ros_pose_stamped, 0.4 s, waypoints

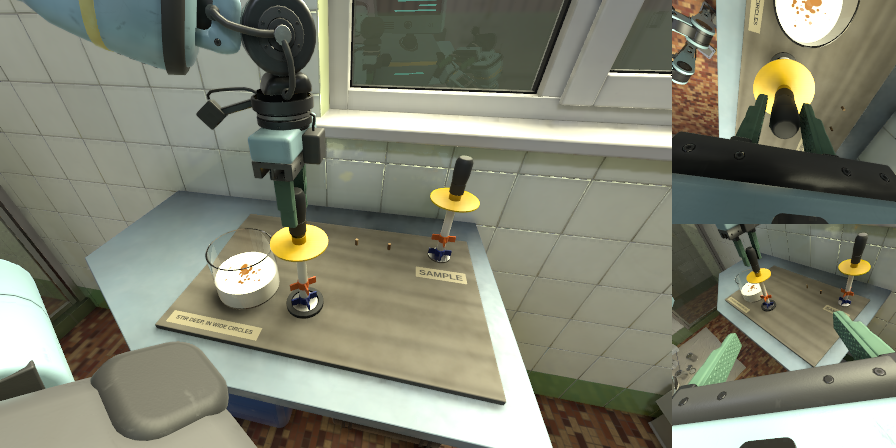R 434 -57 288, 22 89 -39, 98 -21 5, 110. L 434 327 217, 1 0 -100, 87 50 1, 39. Base. Camera 214 58 432, 62 54 -58, 66 -75 0
right_pose: {position: {x: 0.4336, y: -0.0569, z: 0.2882}, orientation: {x: -0.643, y: -0.533, z: -0.441, w: 0.330}}
right_gripper: {position: 0.1100}
left_pose: {position: {x: 0.4342, y: 0.3270, z: 0.2173}, orientation: {x: 0.501, y: 0.865, z: 0.001, w: 0.004}}
left_gripper: {position: 0.0387}
base: {forward: 0.0000, left: 0.0000, turn_left: 0.000}

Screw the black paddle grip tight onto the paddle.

right_pose: {position: {x: 0.4337, y: -0.0568, z: 0.2882}, orientation: {x: -0.643, y: -0.533, z: -0.440, w: 0.330}}
left_pose: {position: {x: 0.4342, y: 0.3271, z: 0.2171}, orientation: {x: 0.505, y: 0.863, z: 0.001, w: 0.004}}
left_gripper: {position: 0.0247}
base: {forward: 0.0000, left: -0.0002, turn_left: 0.000}
